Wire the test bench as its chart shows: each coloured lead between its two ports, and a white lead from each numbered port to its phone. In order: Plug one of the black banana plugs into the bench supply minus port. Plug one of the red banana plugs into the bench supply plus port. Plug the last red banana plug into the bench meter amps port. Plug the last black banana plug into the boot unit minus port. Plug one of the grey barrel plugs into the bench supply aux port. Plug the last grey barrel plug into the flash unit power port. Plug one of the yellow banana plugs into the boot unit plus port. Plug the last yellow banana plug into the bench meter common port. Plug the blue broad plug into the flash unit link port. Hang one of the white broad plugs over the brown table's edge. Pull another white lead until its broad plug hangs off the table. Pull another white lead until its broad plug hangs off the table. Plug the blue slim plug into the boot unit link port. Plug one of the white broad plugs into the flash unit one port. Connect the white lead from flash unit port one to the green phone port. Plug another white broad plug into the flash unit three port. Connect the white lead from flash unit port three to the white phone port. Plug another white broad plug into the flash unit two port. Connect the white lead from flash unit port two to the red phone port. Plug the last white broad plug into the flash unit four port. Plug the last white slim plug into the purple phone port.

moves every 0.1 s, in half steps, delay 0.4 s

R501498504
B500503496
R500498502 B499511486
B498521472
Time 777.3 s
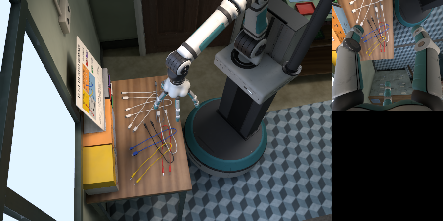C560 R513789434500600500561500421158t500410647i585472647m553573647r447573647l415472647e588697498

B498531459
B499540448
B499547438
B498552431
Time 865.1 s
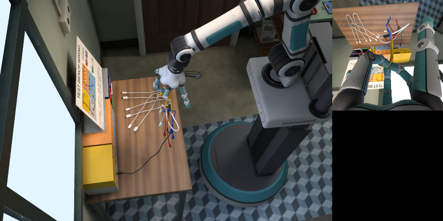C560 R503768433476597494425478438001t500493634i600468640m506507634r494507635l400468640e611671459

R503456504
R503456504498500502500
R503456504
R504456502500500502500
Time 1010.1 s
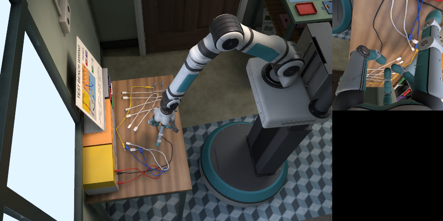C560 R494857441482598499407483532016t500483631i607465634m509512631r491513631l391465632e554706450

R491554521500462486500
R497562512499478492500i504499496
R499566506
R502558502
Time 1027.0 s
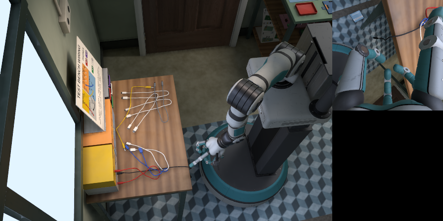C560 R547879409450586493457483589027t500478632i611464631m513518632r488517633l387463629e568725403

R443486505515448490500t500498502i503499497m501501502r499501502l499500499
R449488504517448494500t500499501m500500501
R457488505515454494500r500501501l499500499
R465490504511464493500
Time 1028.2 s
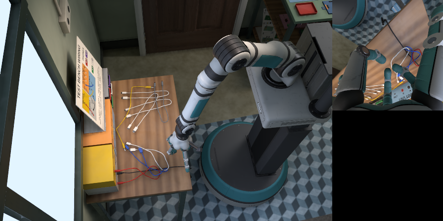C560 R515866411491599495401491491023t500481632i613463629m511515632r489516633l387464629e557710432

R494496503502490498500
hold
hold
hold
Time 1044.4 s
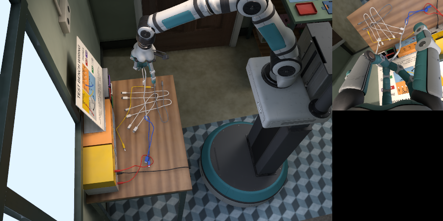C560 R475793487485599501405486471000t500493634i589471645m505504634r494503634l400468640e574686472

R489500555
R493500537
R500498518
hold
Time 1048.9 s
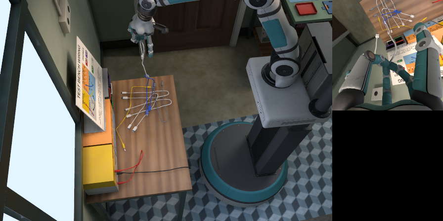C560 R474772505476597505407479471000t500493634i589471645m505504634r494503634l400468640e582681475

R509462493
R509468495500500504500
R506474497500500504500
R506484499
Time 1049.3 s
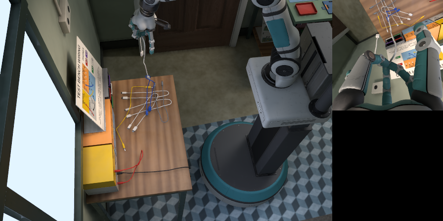C560 R475762503473596506408476470000t500493634i589471645m505504634r494503634l400468640e589678472

hold
hold
hold
hold
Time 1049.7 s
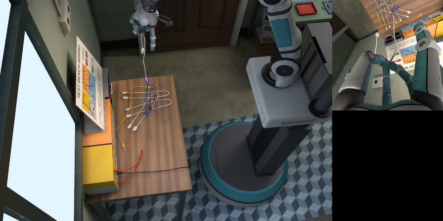C560 R476757502470595506409473470000t500493634i589471645m505504634r494503634l400468640e592676472

hold
hold
hold
hold
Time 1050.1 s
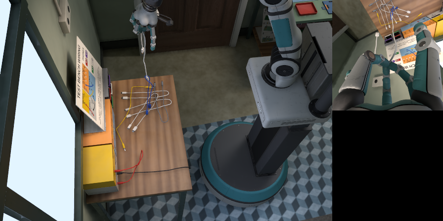C560 R477756502470595506409473470000t500493634i589471645m505504634r494503634l400468640e592676472

hold
hold
hold
hold
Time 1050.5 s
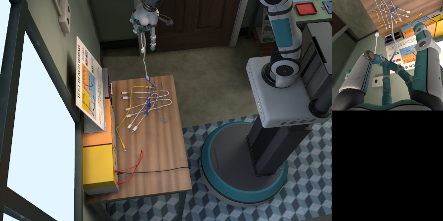C560 R477756502470595506409473470000t500493634i589471645m505504634r494503634l400468640e592676472

hold
hold
hold
hold
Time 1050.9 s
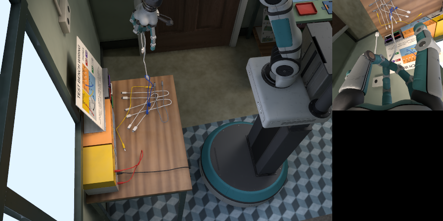C560 R477756502470595506409473470000t500493634i589471645m505504634r494503634l400468640e592676472

hold
hold
hold
hold
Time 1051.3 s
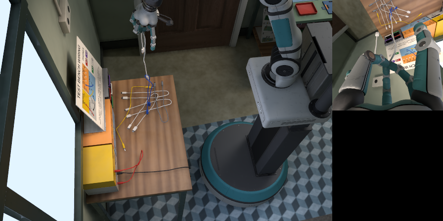C560 R477756502470595506409473470000t500493634i589471645m505504634r494503634l400468640e592676472

hold
hold
hold
hold
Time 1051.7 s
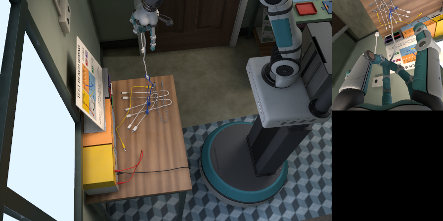C560 R477756502470595506409473470000t500493634i589471645m505504634r494503634l400468640e592676472

hold
hold
hold
hold
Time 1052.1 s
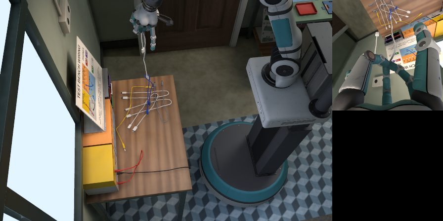C560 R477756502470595506409473470000t500493634i589471645m505504634r494503634l400468640e592676472

R501486492
R502474480500498500500
R502466466
R502464454500496502500
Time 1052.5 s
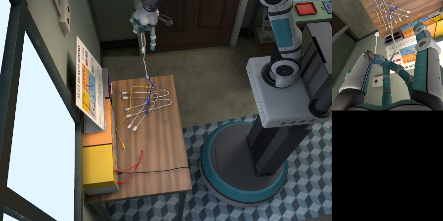C560 R477756502470595506409473470000t500493634i589471645m505504634r494503634l400468640e592676472

R501476444
R502490438496498500500
R502500436
R502504438496500501500
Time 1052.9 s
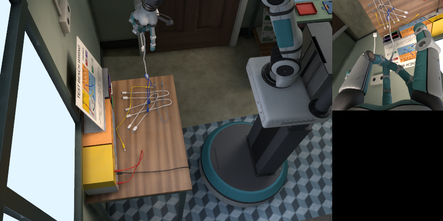C560 R476750495469595506409473468000t500493634i589471645m505504634r494503634l400468640e594675469

R503510442496500501500
R504516454496500500500
R502530480499500496500
R499542508499498494500
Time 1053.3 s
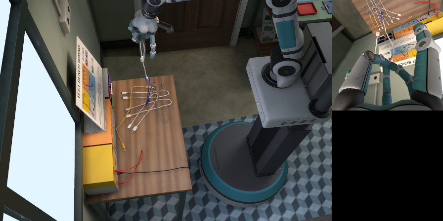C560 R476750481469595504409472468000t500493634i589471645m505504634r494503634l400468640e596674466

R497546524499500494500
R498544530499500496500
R500546534500500496500
R499548544503500494500
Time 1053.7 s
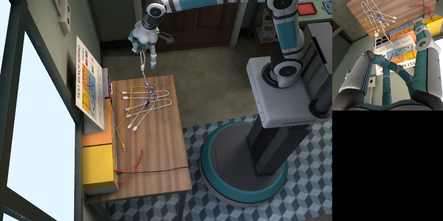C560 R477755475471596503409473468000t500493634i589471645m505504634r494503634l400468640e595675465

R496548552503500494500
R493546556501502494500
R493546558501502494500
R495546560501500494500
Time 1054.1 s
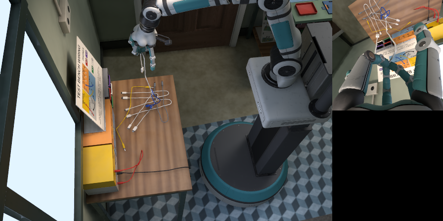C560 R475767483476597503408478468000t500493634i589471645m505504634r494502634l400468640e588678468

R495544558501500494500
R495544558
R493544558502500496500
R495542554502500496500
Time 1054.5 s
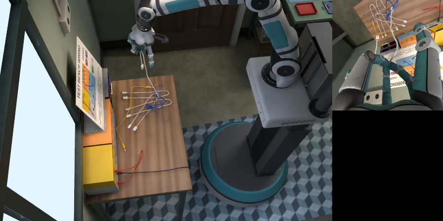C560 R473778495480598503407482469000t500493634i589471645m505504634r494502634l400468640e580682472

R497534544
R498522530500500500500
R500510514
R501502504
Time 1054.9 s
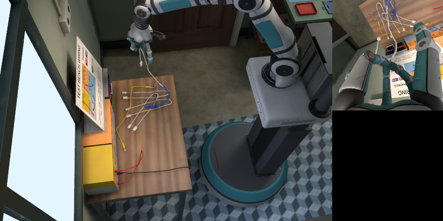C560 R472788507484599504406486468000t500493634i589471645m505504634r494502634l400468640e573688478

R502498500502500500500
hold
hold
hold
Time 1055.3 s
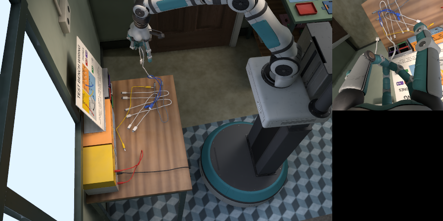C560 R471791511484599504406486468000t500493634i589471645m505504634r494502634l400468640e571690480

hold
hold
hold
hold
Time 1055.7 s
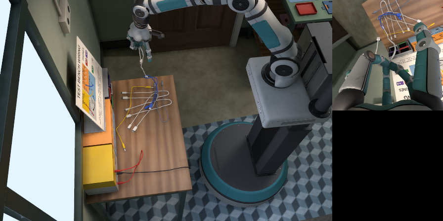C560 R471791512484599505406487468000t500493634i589471645m505504634r494502634l400468640e571690480

hold
hold
hold
hold
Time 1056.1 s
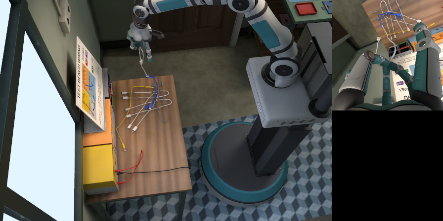C560 R471791511484599505406487468000t500493634i589471645m505504634r494502634l400468640e571690480

R504482497
R505464491500500502500
R510438483501500506500
R513416479501500508500
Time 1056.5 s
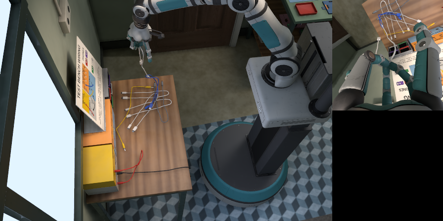C560 R471791511484599505406487468000t500493634i589471645m505504634r494502634l400468640e571690480

R515404476503500510500
R513402475503500510500
R513402475501500510500
R511404473501500510500
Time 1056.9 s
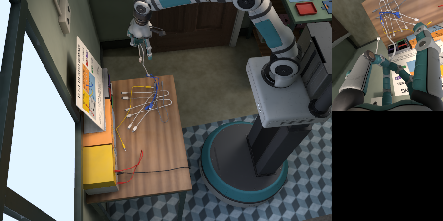C560 R472782509481598505407484468000t500493634i589471645m505504634r494502634l400468640e574687478

R512410471501500510500
R510416467
R509428459498500504500
R508440451
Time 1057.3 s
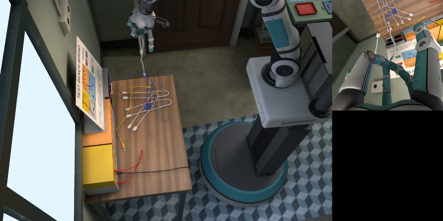C560 R474760504474596507408477468000t500493634i589471645m505504634r494502634l400468640e586679474

R507458444496498500500
R508476438496498500500
R510490435496500500500
R510496435496500501500
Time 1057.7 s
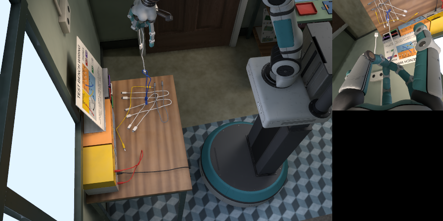C560 R476742494469595506409473468000t500493633i589471645m505504634r494502634l400468640e595675469

R510500437
R509504441496498500500
R508512449496498500500
R507520461
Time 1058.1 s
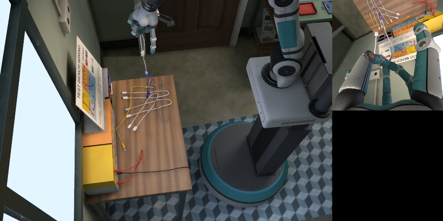C560 R477739481469595504409472468000t500493633i589471645m505504634r494502634l400468640e597674466

R506520470496500501500
R505518478
R503510488
hold
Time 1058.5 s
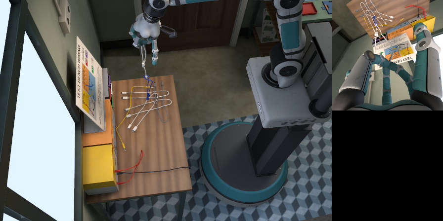C560 R479741469469595502410471468000t500493633i589471645m505504634r494502634l400468640e600673464

hold
hold
hold
hold
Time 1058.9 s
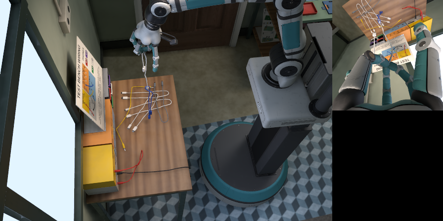C560 R479745464469595500410470469000t500493633i589471645m505504634r494502634l400468640e600673463

hold
R503496504
hold
R503498504
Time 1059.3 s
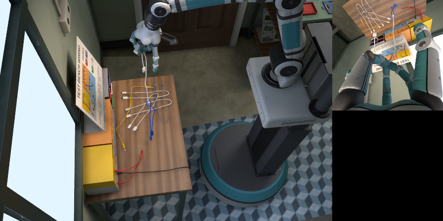C560 R479745464469595500410470469000t500493633i589471645m505504634r494502634l400468640e600673463

hold
hold
hold
hold
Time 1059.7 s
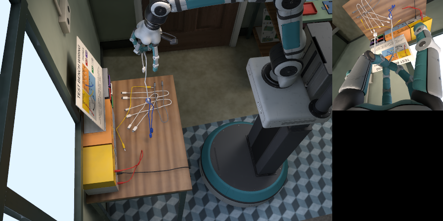C560 R479745465469595500410470469000t500493633i589471645m505504634r494502634l400468640e600673463

hold
hold
hold
hold
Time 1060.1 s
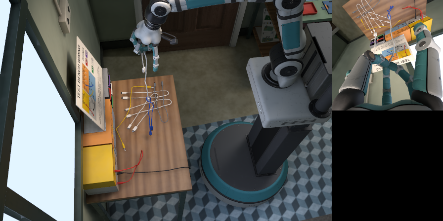C560 R479745465469595500410470469000t500493633i589471645m505504634r494502634l400468640e600673463

hold
hold
hold
hold
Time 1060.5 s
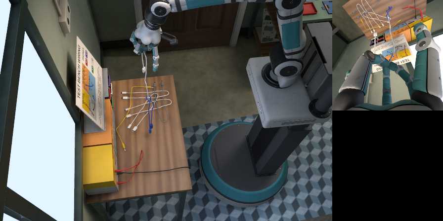C560 R479745465469595500410470469000t500493633i589471645m505504634r494502634l400468640e600673463

hold
hold
hold
hold
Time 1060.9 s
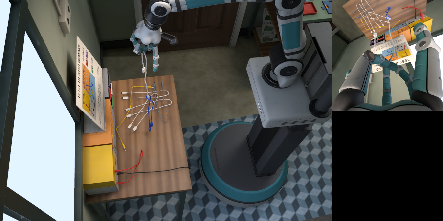C560 R479745465469595500410470469000t500493633i589471645m505504634r494502634l400468640e600673463

hold
hold
hold
hold
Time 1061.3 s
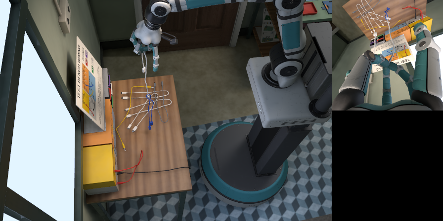C560 R479745465469595500410470469000t500493633i589471645m505504634r494502634l400468640e600673463

hold
hold
hold
hold
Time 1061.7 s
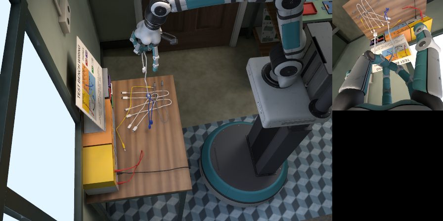C560 R479745465469595500410470469000t500493633i589471645m505504634r494502634l400468640e600673463

hold
hold
hold
hold
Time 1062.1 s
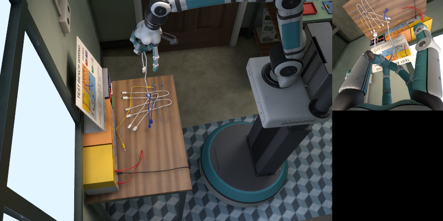C560 R479745465469595500410470469000t500493633i589471645m505504634r494502634l400468640e600673463

hold
hold
hold
hold
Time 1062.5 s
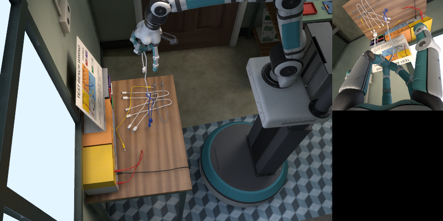C560 R479745465469595500410470469000t500493633i589471645m505504634r494502634l400468640e600673463

hold
hold
hold
hold
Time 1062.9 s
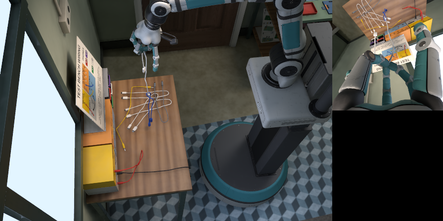C560 R479745465469595500410470469000t500493633i589471645m505504634r494502634l400468640e600673463

hold
hold
hold
hold
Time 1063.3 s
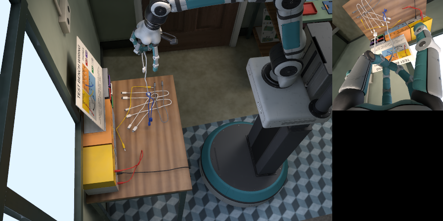C560 R479745465469595500410470469000t500493633i589471645m505504634r494502634l400468640e600673463

hold
hold
hold
hold
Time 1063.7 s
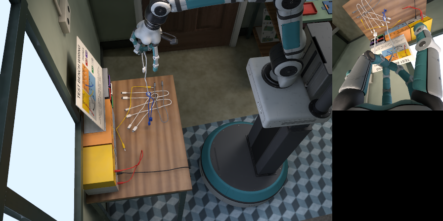C560 R479745465469595500410470469000t500493633i589471645m505504634r494502634l400468640e600673463

hold
hold
hold
hold
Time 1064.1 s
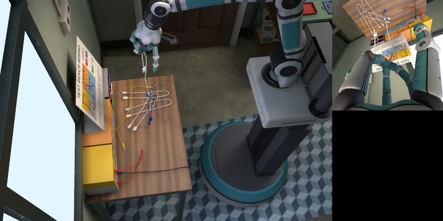C560 R479745465469595500410470469000t500493633i589471645m505504634r494502634l400468640e600673463

R502510502
R501522504
R501534504
R499538506
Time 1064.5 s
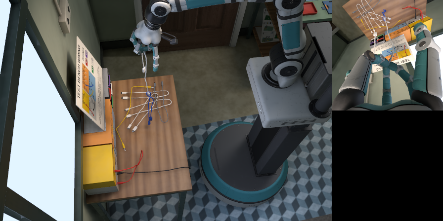C560 R479745465469595500410470469000t500493633i589471645m505504634r494502634l400468640e600673463

R501540508
R501540510502500498500
R498542516502500496500
R495544522500500496500
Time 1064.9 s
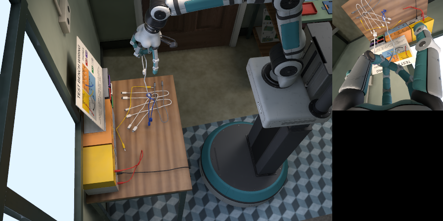C560 R479751465469595500410470469000t500493633i589471645m505504634r494502634l400468640e599673463

R493544527501500494500
R494542532501500492500
R494542535501500492500
R493542537501500494500
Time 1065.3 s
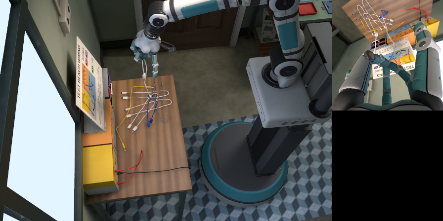C560 R478760468471596501409473468000t500493633i589471645m505504634r494502634l400468640e596674463

R493540539501500494500
R493538541501502494500
R491536543501502494500
R490534547502500496500
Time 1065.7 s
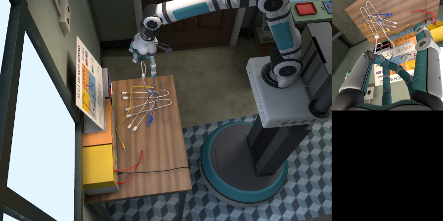C560 R476770475476597502408478468000t500493633i589471645m505504634r494502634l400468640e589677465

R492532549502500496500
R492532551
R490530551500500498500
R492528549500500496500
